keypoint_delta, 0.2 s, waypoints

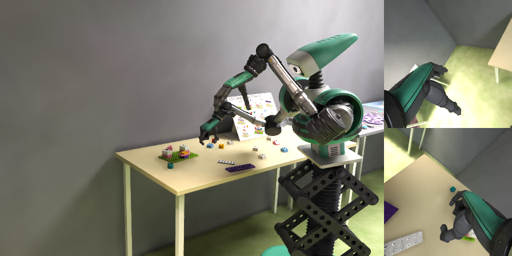R 98 571 1909, -1 100 1, -86 0 -52, 37, tips 15 11 113, 15 82 114, 6 44 74, -10 40 66, -22 39 60. L 153 264 1353, 0 100 0, 100 0 9, 96, tips 15 12 123, 21 -106 124, 4 -106 125, -13 -107 122, -28 -104 102. Base. Camera 1428, 0 25 97, 100 -2 0

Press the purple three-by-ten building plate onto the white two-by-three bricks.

R519502491497499510502500488t500500500i500500500m500500500r500500500l500500500 L500500500 B500500500
